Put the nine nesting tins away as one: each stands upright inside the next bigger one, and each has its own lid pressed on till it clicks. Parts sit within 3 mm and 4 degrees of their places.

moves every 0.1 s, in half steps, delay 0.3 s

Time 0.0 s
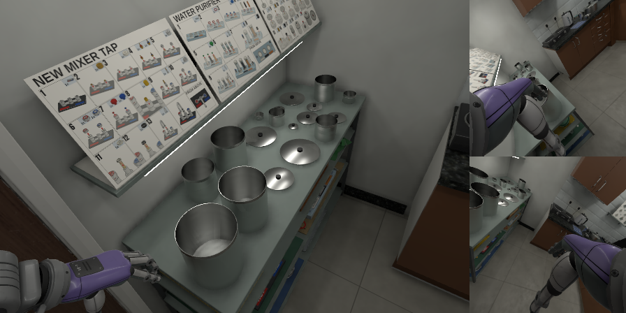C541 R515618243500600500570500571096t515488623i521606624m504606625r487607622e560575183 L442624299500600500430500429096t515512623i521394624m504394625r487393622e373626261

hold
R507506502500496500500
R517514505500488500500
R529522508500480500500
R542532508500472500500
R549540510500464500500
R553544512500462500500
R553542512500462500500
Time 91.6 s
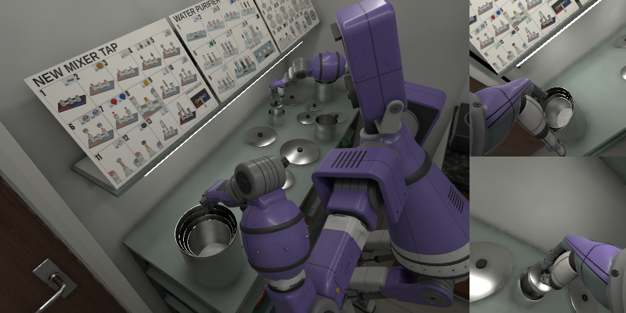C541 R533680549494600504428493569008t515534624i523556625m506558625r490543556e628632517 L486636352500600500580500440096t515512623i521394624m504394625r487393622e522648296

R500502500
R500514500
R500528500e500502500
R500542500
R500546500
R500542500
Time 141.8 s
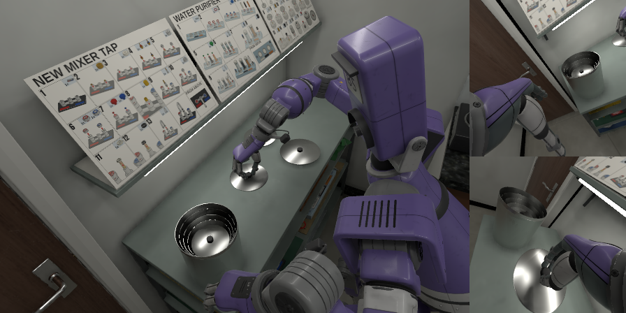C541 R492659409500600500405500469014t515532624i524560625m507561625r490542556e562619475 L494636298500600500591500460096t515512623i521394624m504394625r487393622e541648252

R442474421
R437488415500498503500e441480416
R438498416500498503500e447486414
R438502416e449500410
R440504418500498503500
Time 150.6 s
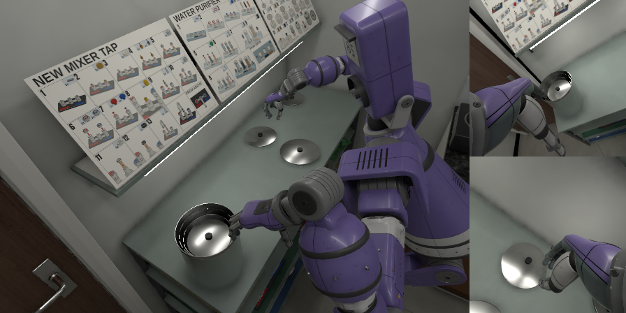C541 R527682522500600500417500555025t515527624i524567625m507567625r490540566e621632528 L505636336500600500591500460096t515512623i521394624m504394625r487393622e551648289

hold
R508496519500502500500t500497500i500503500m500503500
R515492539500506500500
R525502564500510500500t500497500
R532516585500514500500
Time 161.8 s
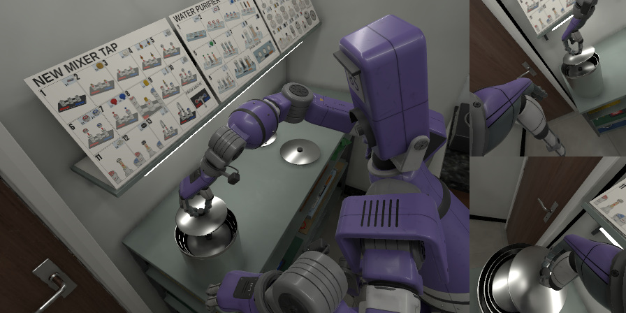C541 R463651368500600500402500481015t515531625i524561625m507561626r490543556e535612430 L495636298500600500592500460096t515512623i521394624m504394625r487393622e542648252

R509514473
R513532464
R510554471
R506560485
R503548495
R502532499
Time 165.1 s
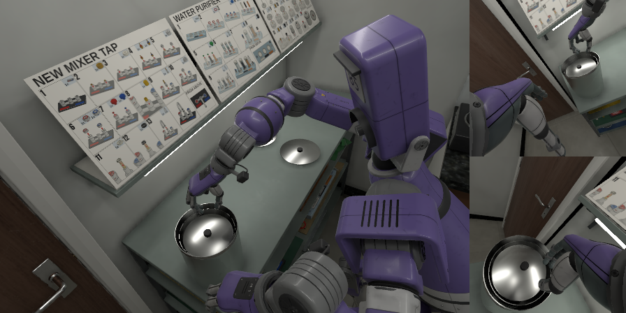C541 R470652380500600499401499489033t515523624i524570625m506571625r490540566e539610441 L495636298500600500592500460096t515512623i521394624m504394625r487393622e542648252

R529522604502512499500
R528528600500510497500
R527532598499510498500
R527536598500510500500
R529536597502512499500e560516557
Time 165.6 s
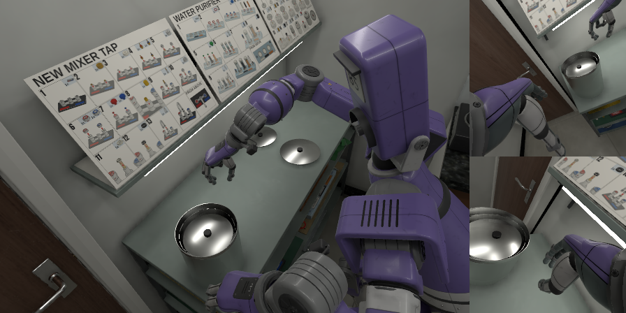C541 R478657408500600500400500500033t515523624i524571625m506571625r490540566e551613463 L495636298500600500592500460096t515512623i521394624m504394625r487393622e542648252

R529536597502512499500
R527534596500510500500
R527534596500510500500
R526534597502512499500
R528534600500512497500
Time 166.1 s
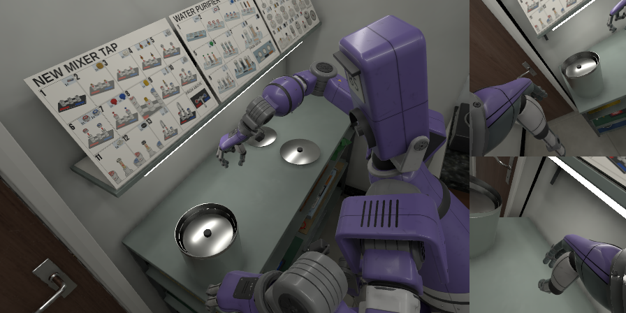C541 R485666432499600500400499509033t515523624i524571625m506571625r490540566e568620479 L495636298500600500592500460096t515512623i521394624m504394625r487393622e542648252

R528534600500512500500
R526534597500510500500e559518522
R527536598500510500500e555514518
R528536600500512500500
R527536596500512500500
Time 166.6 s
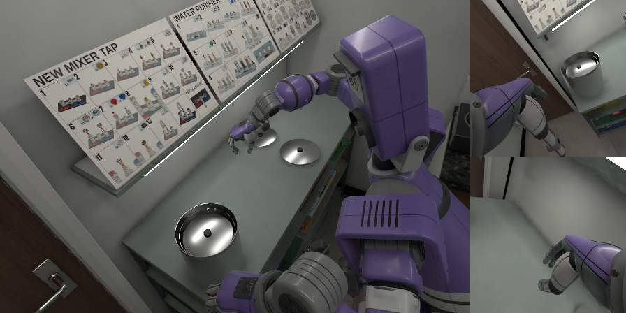C541 R492675459500600500402500520033t515523624i524571625m506571625r490540566e585627487 L495636298500600500592500460096t515512623i521394624m504394625r487393622e542648252

R527536596502510499500
R527534596502510499500
R527536598500512500500
R528534600500512500500
R527532598501512502500
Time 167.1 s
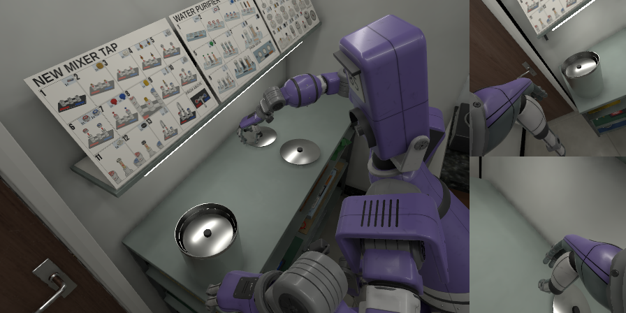C541 R500685486500600500404500529033t515523624i524571625m506571625r490540566e597632490 L495636298500600500592500460096t515512623i521394624m504394625r487393622e542648252

R526532597501512502500e514506502
R525532593500510500500
R523532587502510499500
R517532563503508500500
R510526538
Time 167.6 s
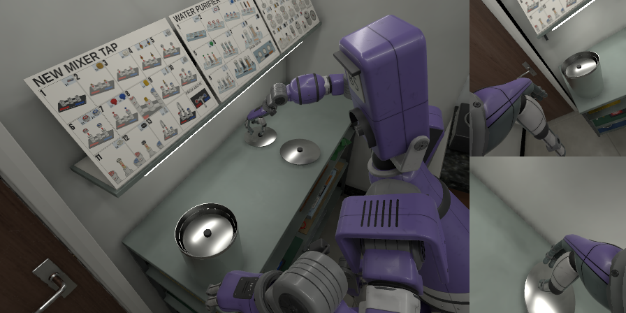C541 R508695515500600499409500540033t515523624i524571625m506571625r490540566e602635491 L495636298500600500592500460096t515512623i521394624m504394625r487393622e542648252

R504514515500502500500
hold
hold
R502512499
R502526499t500503500i500498500m500497500
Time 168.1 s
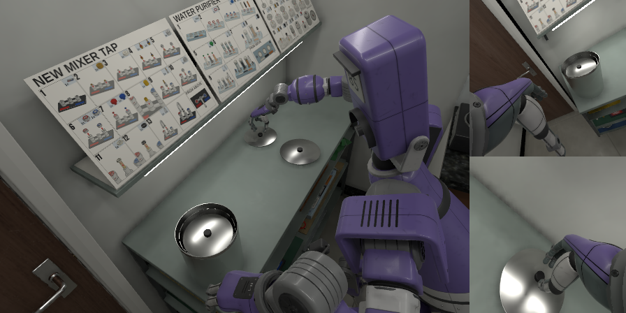C541 R509700523500600500410500543033t515523624i524571625m506571625r490540566e601637491 L495636298500600500592500460096t515512623i521394624m504394625r487393622e542648252

R502530499t500505500i500495500m500495500
R500524500m500495500
R500516500t500504500i500495500m500495500
Rt500503500i500495500m500495500
Rt500504500i500495500m500495500
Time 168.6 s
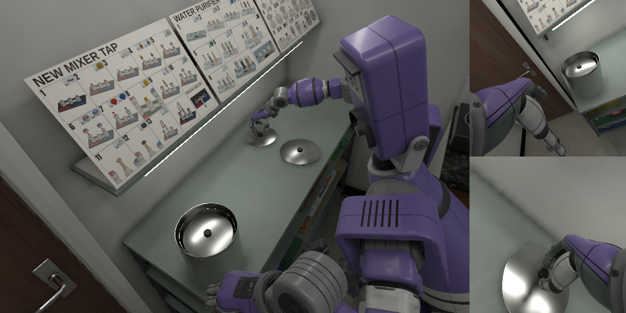C541 R510705522500600500410500543025t515527624i524567625m506567625r490540566e601639491 L495636298500600500592500460096t515512623i521394624m504394625r487393622e542648252

Rt500504500i500495500m500495500
Rt500501500i500499500m500499500
Rt501505498i499498499m500498498r500500499
Rt501510497i499497498m500496497r500500497
Rt501512497i499495499m499494498
R499498498t501511497r500500497
R498480494i499495498r500500497
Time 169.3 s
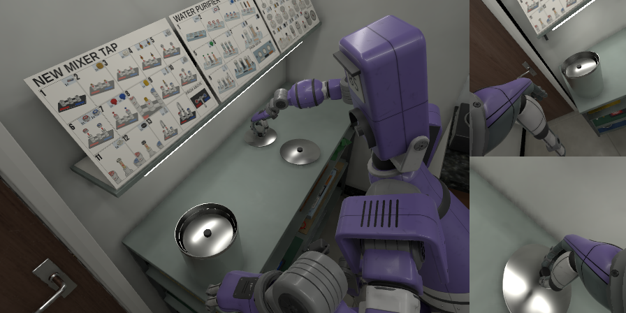C541 R510706522500600500410500543018t515529624i524562625m507563625r490540566e601639491 L495636298500600500592500460096t515512623i521394624m504394625r487393622e542648252

R495462481500498500500i499495498
R487454452500492500500r500500497
R479454425500490500500
R473456409500488500500r500501497e497480500
R470458401500486500500e492480499
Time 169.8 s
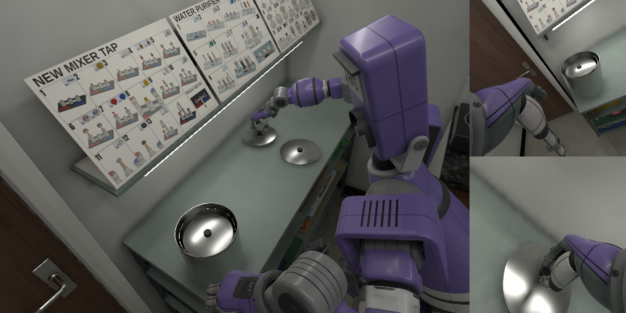C541 R508699517500600500409500541016t515531624i524562625m506562625r490540560e602637491 L495636298500600500592500460096t515512623i521394624m504394625r487393622e542648252

R471462403500486500500e486484498
R473462402499488498500r500501498e480484498
R473458404499488498500
R473456404499488498500
R473454404500488500500
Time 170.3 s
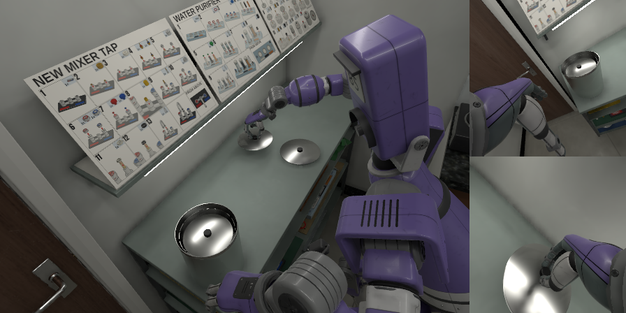C541 R502689494500600501405499531016t515531624i524562625m506562625r490541557e599633491 L495636298500600500592500460096t515512623i521394624m504394625r487393622e542648252

R474456406500488500500
R474458406498488501500e453474486 Le502500499
R473458402497488500500
R471458403499488498500
R471458403500488500500t500510498r500501500
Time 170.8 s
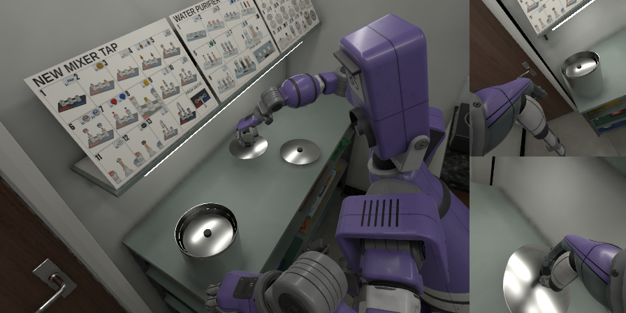C541 R494676465500600500402500519016t515531624i524562625m506562625r490542556e588627488 L495636298500600500592500460096t515512623i521394624m504394625r487393622e542648252

R473460404500488500500
R474458403500488500500
R474458403500488500500e440464460
R471456403498488501500
R471456406498488501500
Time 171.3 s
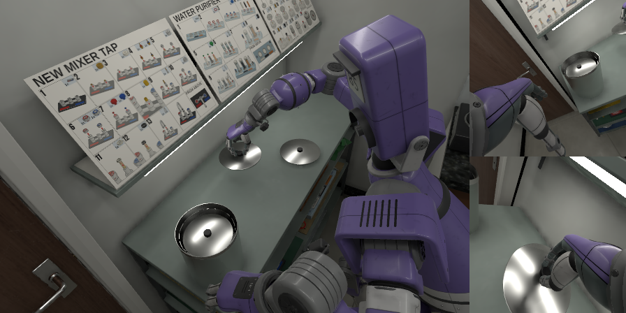C541 R486665438500600500400500508016t515530624i524562625m506562625r490543556e572621481 L495636298500600500592500460096t515512623i521394624m504394625r487393622e542648252

R469458407500490500500
R468458405500488500500
R467464406500488500500
R464468401498488501500
R464478403498490501500
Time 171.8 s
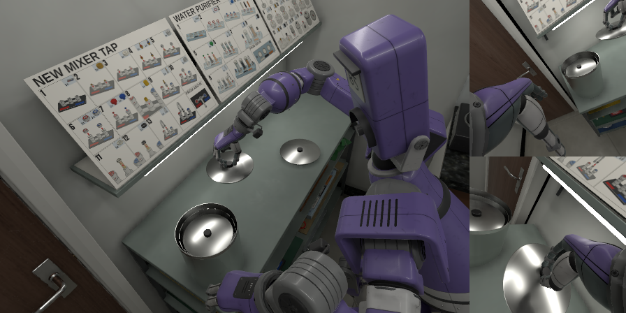C541 R479654415500600500400500498016t515530624i524562625m506562625r490543556e555612467 L495636298500600500592500460096t515512623i521394624m504394625r487393622e542648252

R463486399500488500500e453488422
R463496399501488502500e456488415
R465504405500490503500
R468508408500490503500
R475514430498492501500
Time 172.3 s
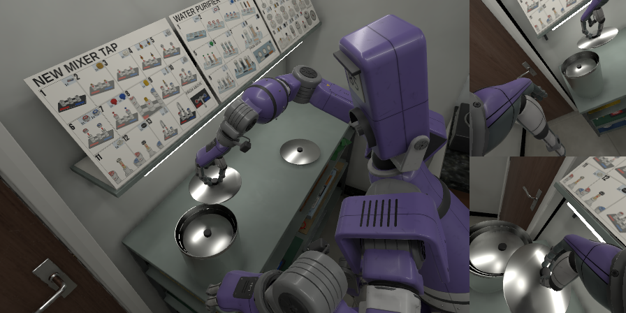C541 R469648387501600500401501487016t514530624i524562625m506562625r490543556e541609445 L495636298500600500592500460096t515512623i521394624m504394625r487393622e542648252

R485518453
R493512478
hold
hold
hold
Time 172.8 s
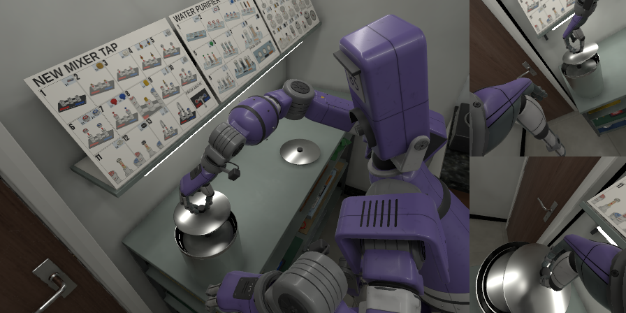C541 R463651368501600500402501480016t514530624i524562625m506562625r490543556e535611431 L495636298500600500592500460096t515512623i521394624m504394625r487393622e542648252

hold
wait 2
Rt499510497
hold
R498500501
hold
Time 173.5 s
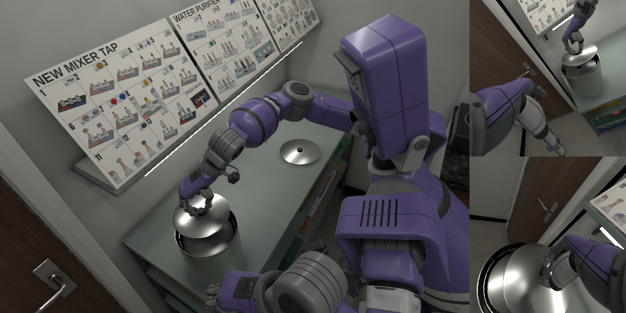C541 R463651368500600500402500480016t514530624i524562625m506562626r490543556e535611431 L495636298500600500592500460096t515512623i521394624m504394625r487393622e542648252

R500500497
R508506481503500500500
R512516467
R511532466503500500500t502510497m501494497
R510544474
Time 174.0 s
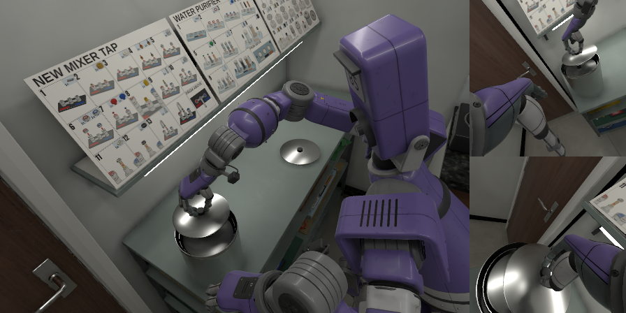C541 R463652368500600500402500481016t513530624i524561625m506562626r490543556e535611430 L495636298500600500592500460096t515512623i521394624m504394625r487393622e542648252

R506540488
R502528496
R500522500
R502522499
R500520500
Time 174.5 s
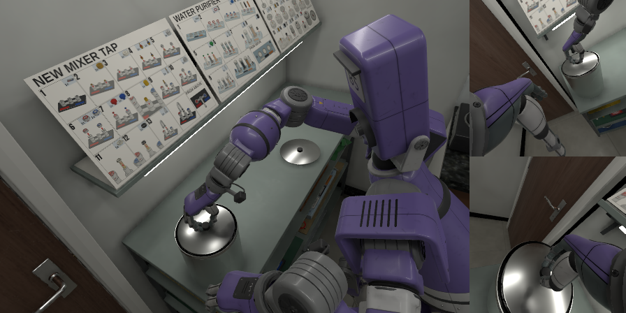C541 R465661361500600502402500480017t514530624i524561625m507562625r490543556e533614427 L495636298500600500592500460096t515512623i521394624m504394625r487393622e542648252

R500528500502498499500
R500528500
hold
hold
R500514500
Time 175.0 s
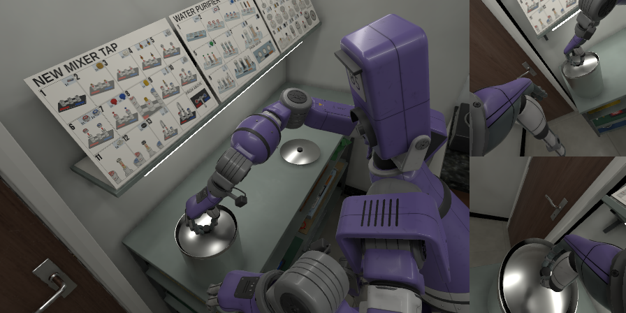C541 R465663361499600501402500480017t514530624i524561625m507562625r490543556e533615427 L495636298500600500592500460096t515512623i521394624m504394625r487393622e542648252

R500500500t501508498i499496499m499496498
R500496500t500503500i500499500m500499500
R501494502t500499500i500501500m500501500
R501494502t500499500i500502500m501502500
Rt500498500i500502500m500502500
R500498500t500498500i500502500m500502500
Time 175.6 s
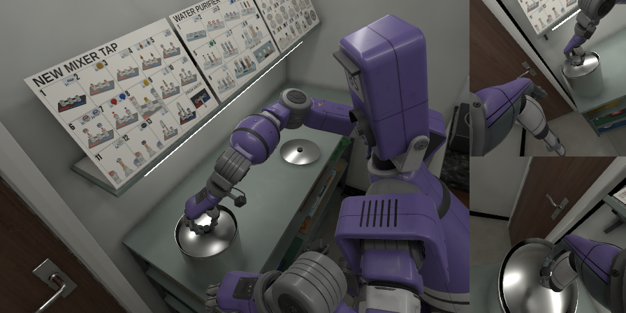C541 R465662361500600502402500480018t514529624i524562625m507562625r490543556e533615427 L495636298500600500592500460096t515512623i521394624m504394625r487393622e542648252

Ri500502500m500502500
Rt500498500i500503500m500503500r500499503
R501490502r500498506
R502470506500502500500t501499500r500497507
R513456523t501496500i500504500m499504500r500499505
R532460554500506500500r500500504
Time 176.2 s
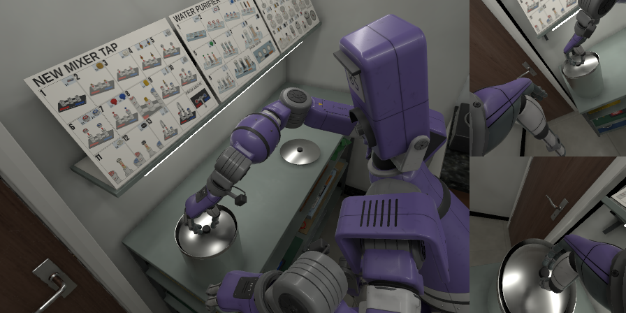C541 R465662361500600502402500480025t514526624i524567625m507567625r490542558e533614427 L495636298500600500592500460096t515512623i521394624m504394625r487393622e542648252

R548470580499508498500m500503500r500500503
R556482593499508498500
R559496596500508500500
R556510593500508500500
R556522593500508497500
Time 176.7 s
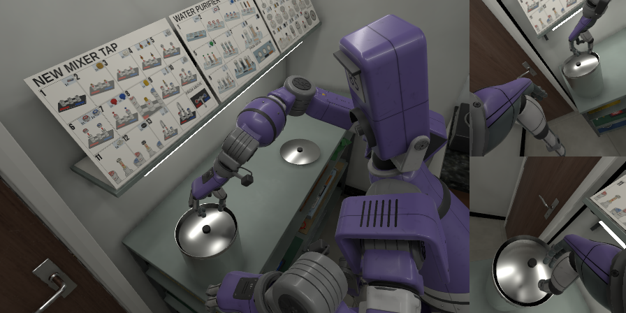C541 R473652374500600501401500484034t515523624i524571625m506571625r490540566e541608444 L495636298500600500592500460096t515512623i521394624m504394625r487393622e542648252

R555530592500508497500e561510580
R556536593500508497500
R557538590500508497500
R555540589500508497500
R554538587499508498500
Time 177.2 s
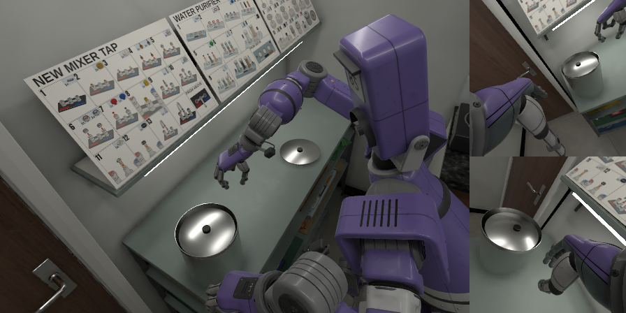C541 R488657400499600501400499492034t515522624i524571625m507572625r490540566e557611467 L495636298500600500592500460096t515512623i521394624m504394625r487393622e542648252

R554538590500508500500
R554536590502508499500e590528549
R555536589500508497500e592528539
R552536589500508500500e599534534
R552538589500508500500e602532526
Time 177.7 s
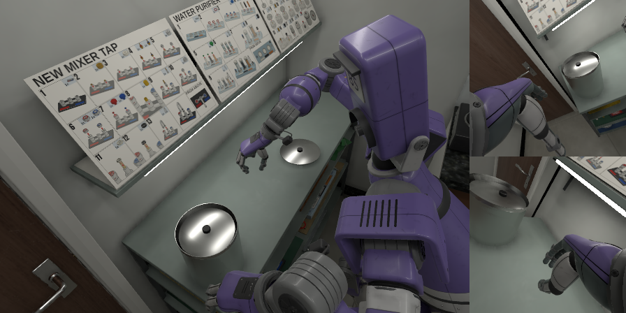C541 R504667425500600501400500500034t515522624i524571625m507572625r490540566e580620484 L495636298500600500592500460096t515512623i521394624m504394625r487393622e542648252

R555540589500508497500
R557538585500508500500
R561542587500508500500
R563542585500510500500
R565542581500510500500
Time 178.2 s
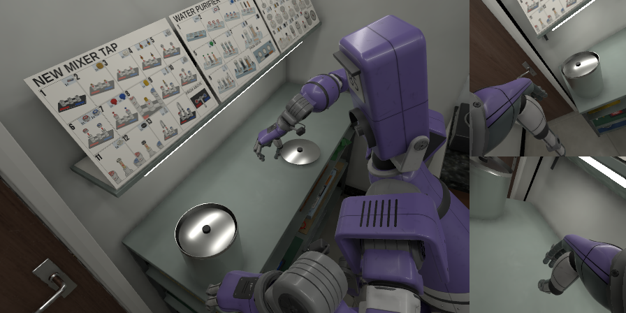C541 R519677449500600501400500507034t515522624i524571625m507572625r490540566e608629491 L495636298500600500592500460096t515512623i521394624m504394625r487393622e542648252

R565538579502508499500
R569538581500510497500
R571538576499510498500
R569536571500510500500
R560536562500510500500e559514466
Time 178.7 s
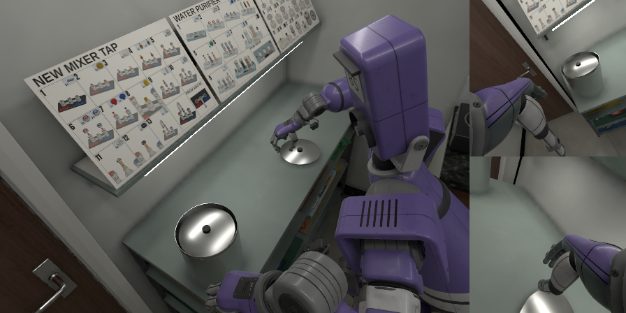C541 R536689472500600501401500515034t515522624i524571625m507572625r490540566e636637486 L495636298500600500592500460096t515512623i521394624m504394625r487393622e542648252

R542536543500506500500e535514477
R521528524500504500500
R509512511
R502504503
hold
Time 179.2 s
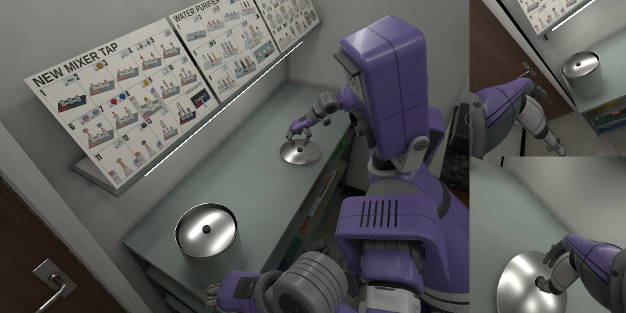C541 R551698488500600500403500523034t515522624i524571625m507572625r490540566e649640479 L495636298500600500592500460096t515512623i521394624m504394625r487393622e542648252

hold
R499512498
R499524498t500503500i500498500m500497500
R500530500t500505500i500495500m500495500
R500526500m500495500
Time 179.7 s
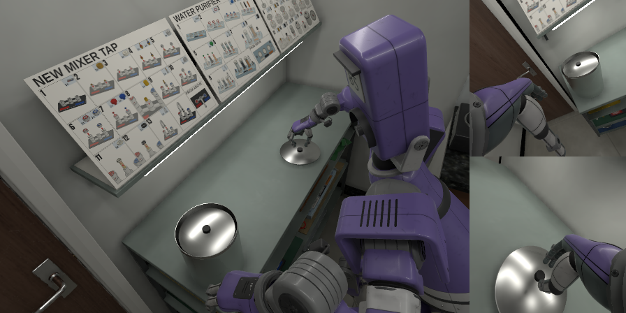C541 R552700488500600500403500524034t515522624i524571625m507572625r490540566e649640479 L495636298500600500592500460096t515512623i521394624m504394625r487393622e542648252

R500516500t500504500i500495500m500495500
Rt500503500i500495500m500495500
Rt500503500i500495500m500495500
Rt500498500i500495500m500495500
Rt500501499i500499499m500498499
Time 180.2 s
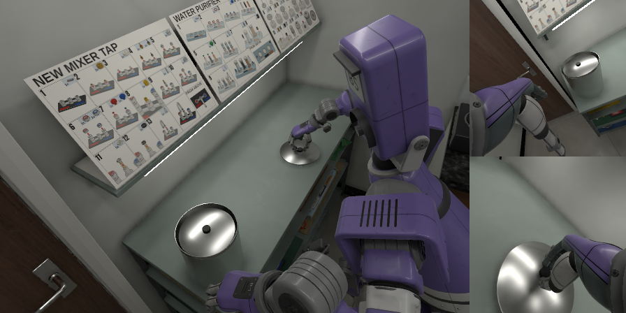C541 R552706488500600500403500524021t515528624i524564625m507564625r490540566e648639480 L495636298500600500592500460096t515512623i521394624m504394625r487393622e542648252

Rt500507498i499498499m500498498r500500499
Rt501513497i499498499m499497498r500500497
Rt501513497i499496499
R499496498m500495498r500500497
R493478495i499494498m500494498r500500497
R487460487500498500500t501511497
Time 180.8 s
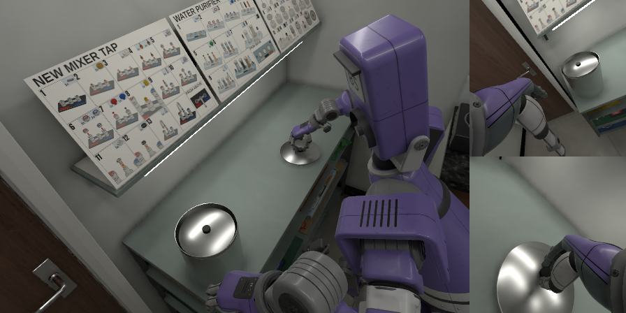C541 R552706488500600500403500524018t515529624i524562625m506562625r490540563e648639480 L495636298500600500592500460096t515512623i521394624m504394625r487393622e542648252

R467448465500494500500r500500497
R446444445500490500500
R435448431500490500500r500501497
R432452427500490500500
R434454427500490500500
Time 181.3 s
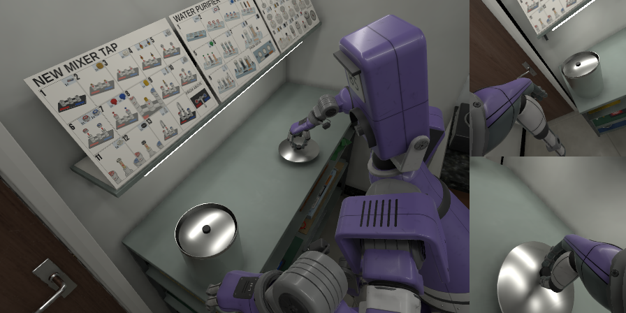C541 R547697483500600500402500521018t515529624i524562625m506562625r490540560e643638482 L495636298500600500592500460096t515512623i521394624m504394625r487393622e542648252

R435450424500490500500r500501499
R439450426500490500500e411470520 Le500500500
R439448423500490500500
R442450424500492500500r500501499
R444450420498492501500
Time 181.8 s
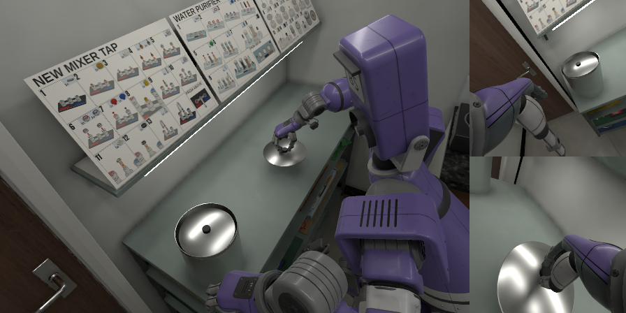C541 R529683463500600500401500511018t515529624i524562625m506562625r490542557e620633490 L495636298500600500592500460096t515512623i521394624m504394625r487393622e542648252

R445452421498490501500
R444452420500490500500e400456480
R444452417500492500500e402454473
R444452417501492502500e406456465
R445454418500490503500e414460459
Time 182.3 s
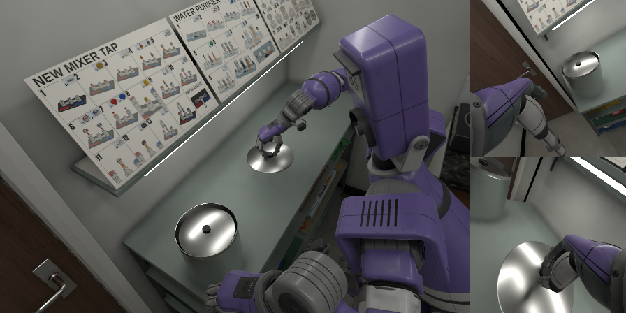C541 R512669439501600500400501502018t515529624i524562625m506562625r490543556e593623489 L495636298500600500592500460096t515512623i521394624m504394625r487393622e542648252

R444452417498490501500e416462452
R444454420500492500500e421462445
R441456416500490500500
R441462416498490501500
R441470416498492501500
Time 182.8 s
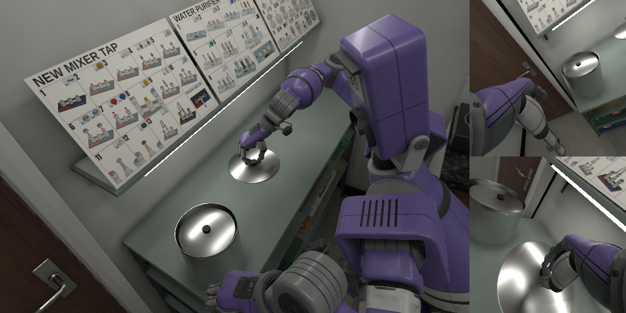C541 R496656416501600500400501494018t515529624i524562625m506562625r490543556e569611476 L495636298500600500592500460096t515512623i521394624m504394625r487393622e542648252

R439478413500492503500
R436484410500490503500
R436490410501490502500
R438494412501490502500e446494410
R439498413498490501500
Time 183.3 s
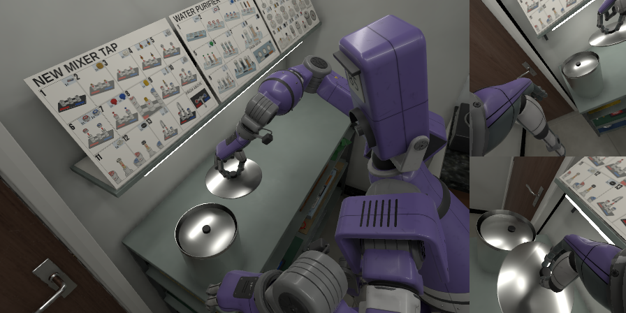C541 R481648395500600500401500486018t515529624i524562625m506562625r490543556e549607456 L495636298500600500592500460096t515512623i521394624m504394625r487393622e542648252

R442502421498492501500
R453510438500494503500
R469514458500494503500t500511497
R486508483
R495502497
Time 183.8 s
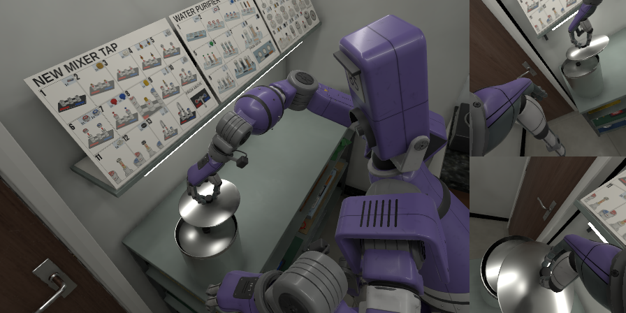C541 R465648371501600500403501477018t515529624i524562625m506562625r490543556e537608433 L495636298500600500592500460096t515512623i521394624m504394625r487393622e542648252

hold
hold
R506508485
R512516470
R514526466
